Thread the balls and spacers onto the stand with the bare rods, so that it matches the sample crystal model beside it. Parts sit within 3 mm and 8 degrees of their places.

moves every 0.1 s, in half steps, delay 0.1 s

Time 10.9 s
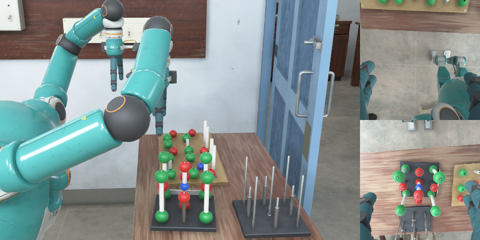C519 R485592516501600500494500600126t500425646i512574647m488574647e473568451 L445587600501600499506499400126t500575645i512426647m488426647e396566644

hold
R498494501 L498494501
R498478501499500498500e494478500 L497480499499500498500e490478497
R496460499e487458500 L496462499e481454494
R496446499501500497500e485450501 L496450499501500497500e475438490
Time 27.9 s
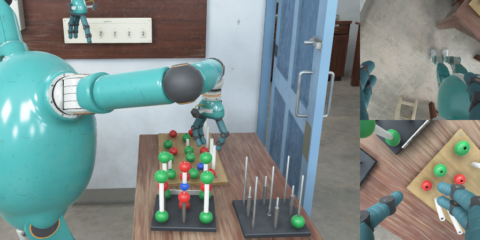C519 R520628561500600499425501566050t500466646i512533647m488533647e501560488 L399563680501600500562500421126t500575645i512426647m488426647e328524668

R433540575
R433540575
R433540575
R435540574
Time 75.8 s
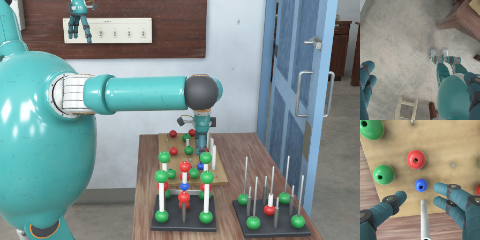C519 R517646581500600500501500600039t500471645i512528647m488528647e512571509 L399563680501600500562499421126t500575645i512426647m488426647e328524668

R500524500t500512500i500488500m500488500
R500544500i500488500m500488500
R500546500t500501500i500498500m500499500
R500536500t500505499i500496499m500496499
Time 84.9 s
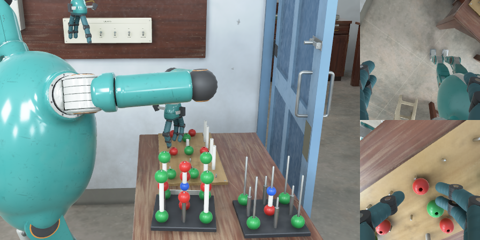C519 R493646611500600500543500590045t500468646i512531647m488531647e514575540 L399563680501600500562500421126t500575645i512426647m488426647e328524668

R502526499t500504500i500495500m500495500
R502550499t500512500i500487500m500487500
R502550499t500512500
R502534499t500504499i500496499m500497499
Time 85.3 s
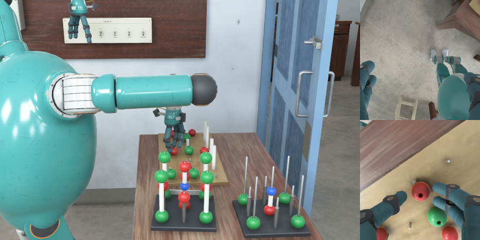C519 R493652611500600500543500590032t500475646i512524647m488524647e514578541 L400563680501600500562499421126t500575645i512426647m488426647e328524668

R499516498t500503500i500496500m500497500
R499506498t500504499i500496499m500497499
Rt500507498i500493498m500494498
Rt500510497i500491497m500492498
hold
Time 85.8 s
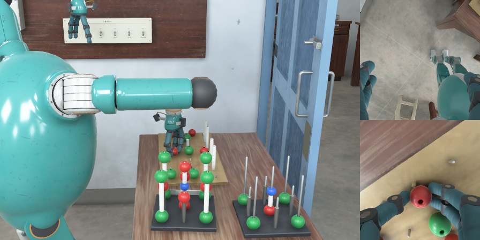C519 R493656610500600500543500590024t500479645i512520647m488520646e514581541 L399563680501600500562499421126t500575645i512426647m488426647e328524668

hold
hold
R500496500
R500476500
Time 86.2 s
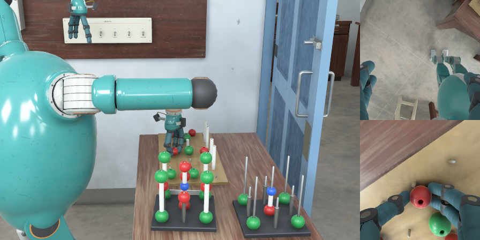C519 R493656610500600500543500590023t500479645i512519647m488520647e514581541 L399563680501600500562499421126t500575645i512426647m488426647e328524668

R502450499
R514430486
R528424467500502500500
R545438446500504500500e502456434
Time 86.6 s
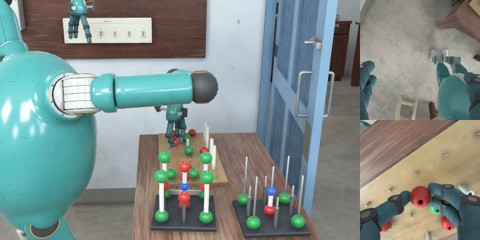C519 R495644608500600500544499590023t500479645i512519647m488520647e514576538 L399563680501600500562499421126t500575645i512426647m488426647e328524668

R558460429498506501500e497466420
R566472422498506501500e493476413
R568474421500506500500
R565478420498506501500
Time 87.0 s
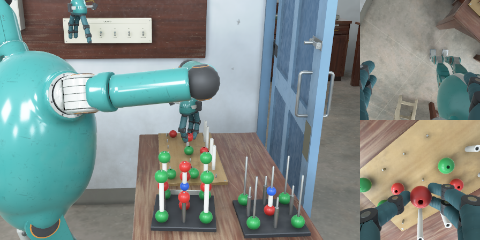C519 R508635593500600500547500588023t500479645i512519647m488519647e514568521 L400563680501600500562499421126t500575645i512426647m488426647e327524668

R566474422498506501500
R566474422500506500500
R566474422499506498500
R566474422499506498500
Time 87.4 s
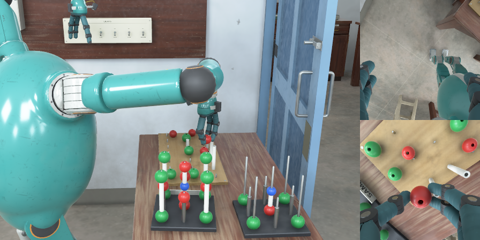C519 R523629575500600500551500586023t500479645i512519647m488519647e510565504 L400563680501600500562499421126t500575645i512426647m488426647e328524668

R566474422500506500500
R568474421498506501500
R565476420498506501500e479486465
R565476420500506500500e478484468
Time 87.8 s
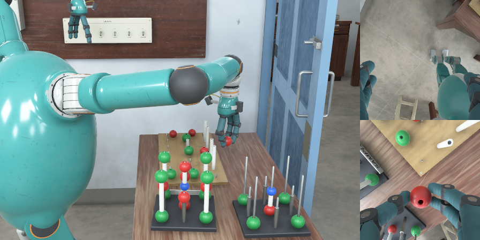C519 R537623558500600500555500583023t500479645i512519647m488519647e504562493 L399563680501600500562499421126t500575645i512426647m488426647e328524668

R566474422499506498500
R566472422499506498500
R563478420498506501500
R564474422498506501500
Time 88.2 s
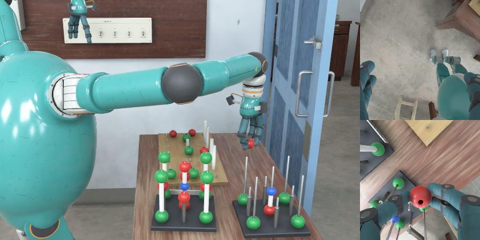C519 R552618541500600500559500581023t500479645i512519647m488519647e501560487 L399563680501600500562499421126t500575645i512426647m488426647e328524668

R566474422499506498500
R566476422499506498500
R564478422499506498500
R559488428497504499500
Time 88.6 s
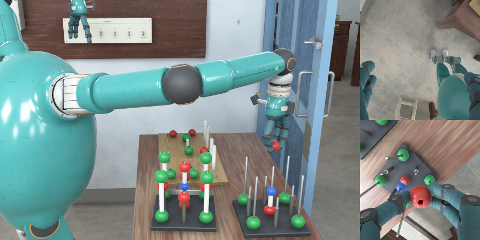C519 R566612523500600501563500578023t500479645i512519647m488519647e501560487 L399563680501600500562499421126t500575645i512426647m488426647e328524668

R553498435497504499500
R536512458
R518522479499502498500
R506516492
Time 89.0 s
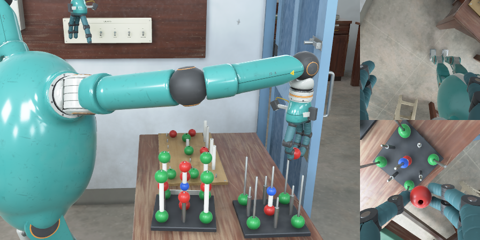C519 R576613512500600500565500576023t500479645i512519647m488519647e504563492 L400563680501600500562499421126t500575645i512426647m488426647e328524668

hold
R501500502
hold
R501506502e503494503
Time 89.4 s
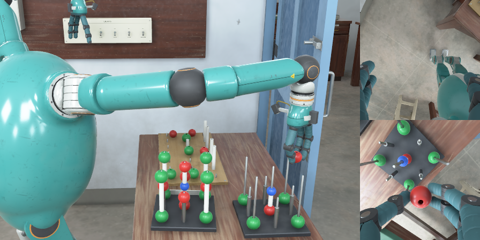C519 R577614511500600500565500576023t500479645i512519647m488519647e505563492 L399563680501600500562499421126t500575645i512426647m488426647e328524668

R503532501
R503560501
R502574499
R502570499
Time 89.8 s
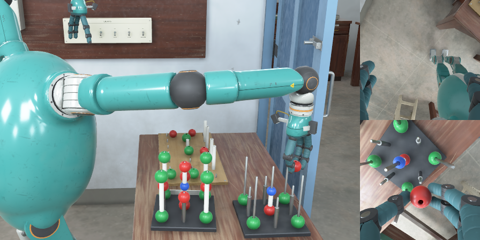C519 R577623511500600500565500576023t500479645i512519647m488519647e505565492 L399563680501600500562499421126t500575645i512426647m488426647e328524668

R500554500
R498536501
R499526498
R500526500
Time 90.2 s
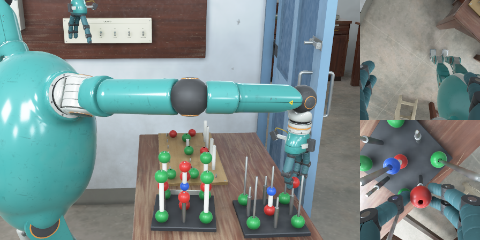C519 R577634511500600500565500576023t500479645i512519647m488519647e505569492 L399563680501600500562499421126t500575645i512426647m488426647e328524668

R500526500
R500520500
R500510500
hold
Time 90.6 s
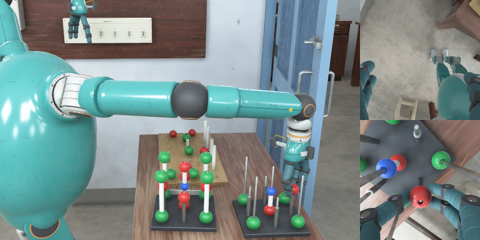C519 R577639511500600500565500576023t500479645i512519647m488519647e505571492 L400563680501600500562499421126t500575645i512426647m488426647e328524668

hold
R500502500t500507498i500495499m500495499
R500504500t500502499i500498499m500498499
Rt500499500i500501500m500501500
Rt500498500i500502500m500502500
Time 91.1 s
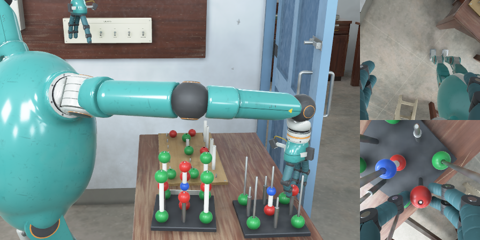C519 R577640511500600500565500576024t500479645i512520647m488520647e506571492 L400563680501600500562499421126t500575645i512426647m488426647e328524668

R500496500t500497500i500503500m500504500
R500488500t500496500i500504500m500505500
R500468500t500491500i500510500m500509500
R500448500t500493500i500508500m500508500
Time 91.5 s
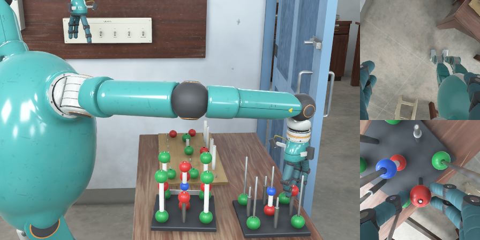C519 R577639511500600500565500576031t500475646i512523647m488523647e505571491 L400563680501600500562499421126t500575645i512426647m488426647e328524668

R500422500
R499406503t500498500e498464507
R488414521
R475434543
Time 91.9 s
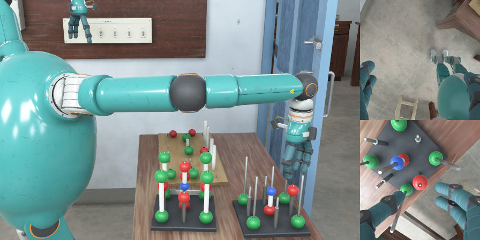C519 R577623511500600500565499576045t500468646i512530647m488531647e505565492 L399563680501600500562500421126t500575645i512426647m488426647e328524668

R462466566499498503500
R453488584500496500500
R447500591500496500500
R447500591
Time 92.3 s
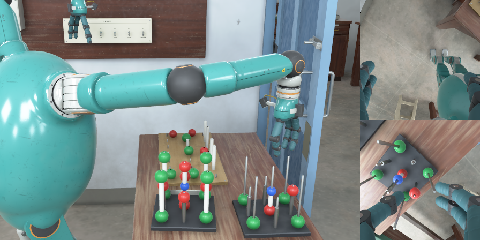C519 R569614525501600500564500577046t500468646i512530647m488531647e503561490 L400563680501600500562500421126t500575645i512426647m488426647e328524668

R447500591501498502500
R445500591501496502500e509496518
R446500593503496501500e511492524
R447500591503496501500
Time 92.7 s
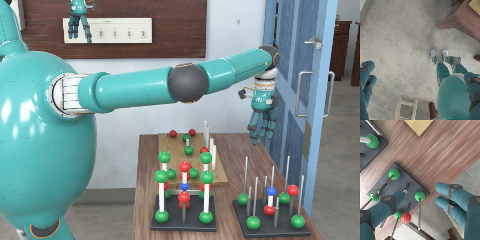C519 R557614545500600499562500578046t500468646i512530647m488531647e504560493 L400563680501600500562500421126t500575645i512426647m488426647e328524668

R447500591
R447502591500498500500
R446504593500496500500
R445508591501496502500
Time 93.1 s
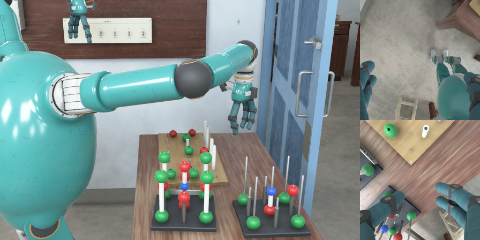C519 R545614565501600500560500580046t500468646i512530647m488531647e508560501 L399563680501600500562500421126t500575645i512426647m488426647e328525669

R447514589501496502500e516502558
R447518589e516502562
R447522589502498499500e515508567
R448530588500496500500e514516569
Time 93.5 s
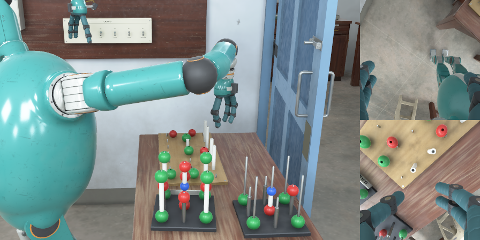C519 R533616585500600500558500581046t500468646i512531647m488531647e511561514 L399563680501600500561500421126t500575645i512426647m488426647e328524668

R450530588e509514573
R450536586501498502500e505518575
R449536584503496501500e501520576
R449538584502496499500e498520577
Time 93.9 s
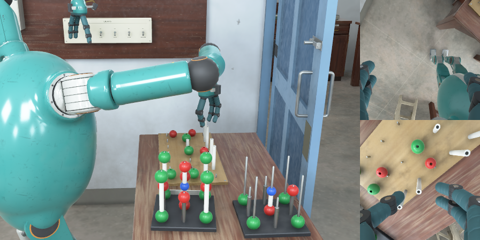C519 R521623604500600499556501583046t500468646i512531647m488531647e514565530 L399563680501600500562500421126t500575645i512426647m488426647e328524668

R449540584
R449538584500498500500
R449538584500496500500
R449538584
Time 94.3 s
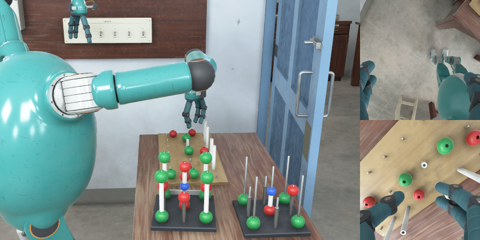C519 R510632623500600499555501584046t500468646i512531647m488531647e512570549 L400563680501600500562500421126t500575645i512426647m488426647e328524668

R449538584502496499500
R451538583e462520584
R453536578e458518579
R457530570502498499500e457520570
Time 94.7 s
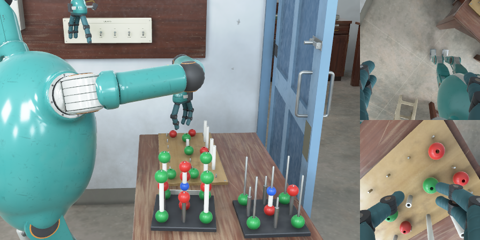C519 R499640641500600499552501585046t500468646i512531647m488531647e505575568 L400563680501600500562500421126t500575645i512426647m488426647e328524668

R467524552e465518551
R480514533502498499500e477510531
R491506516
hold
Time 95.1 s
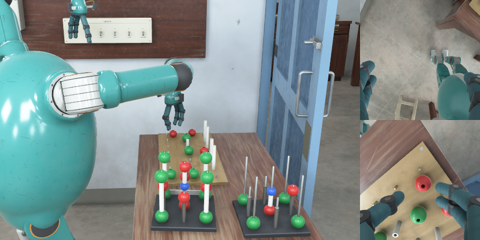C519 R491645653500600500551500586046t500468646i512531647m488531647e497579580 L399563680501600500562500421126t500575645i512426647m488426647e328524668

R502500499500500500500
hold
R500504500t500504500i500495500m500495500
R501524502t500512500i500487500m500488500
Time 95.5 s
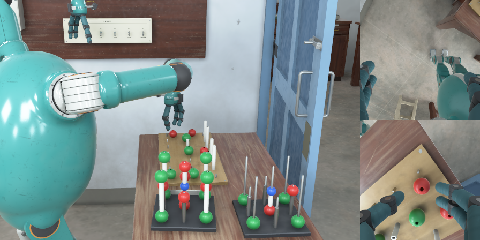C519 R491646654500600500551500586046t500468646i512531647m488531647e497579580 L400563680501600500562500421126t500575645i512426647m488426647e328524668

R503546501t500512500m500488500
R502546499t500503499i500497499m500497499
R503532501t500507498i500495498m500494498
R500516500t500502500i500498500m500498500
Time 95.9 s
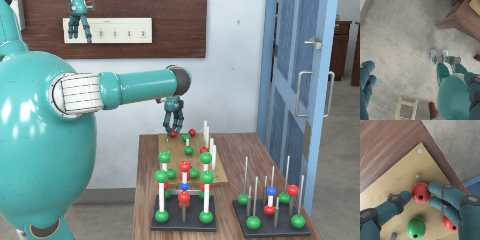C519 R492653654500600500551500586025t500478646i512520647m488521647e496584581 L400563680501600500562499421126t500575645i512426647m488426647e328524668

R500506500t500506499i500495499m500495499
Rt500508498i500493499m500493499
Rt500510497i500492498m500492498
hold
Rt500509497
hold
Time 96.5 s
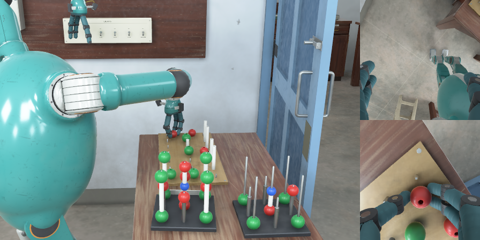C519 R492655654500600500551500586023t500479645i512519646m488520646e496585581 L399563680501600500562499421126t500575645i512426647m488426647e328524668

R500498500
R500476500
R502450495
R516440467
R528444435500504500500e547458435
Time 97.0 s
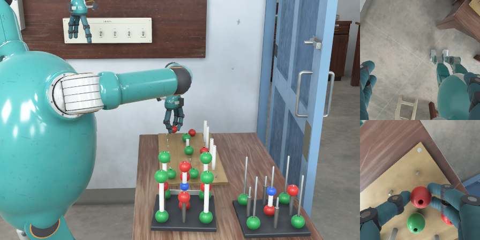C519 R492648653500600500551500586023t500479645i512519647m488520647e497582580 L399563680501600500562499421126t500575645i512426647m488426647e328524668

R538454416e552460418
R544464408501504502500
R543468404499504503500
R543468404498506501500
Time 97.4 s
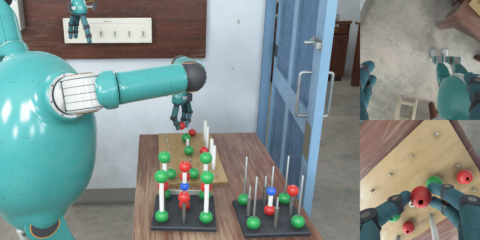C519 R501639634500600501554499584023t500479645i512519647m488520647e507574563 L400563680501600500562499421126t500575645i512426647m488426647e328524668

R543468404
R543468404498504501500e517474405
R543468404498504501500e511472405
R544468404498504501500e505476405
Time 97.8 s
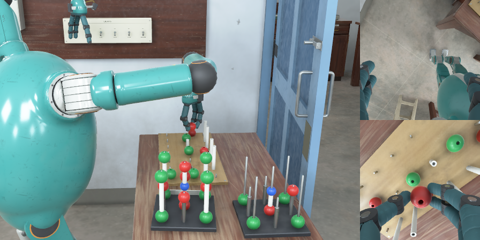C519 R510632613500600500556500583023t500479645i512519647m488520647e513569541 L399563680501600500562499421126t500575645i512426647m488426647e328524668

R543470404498506501500e497480408
R543466404500506500500e491478408
R543466404500504500500e485480410
R543470404498504501500e481482416
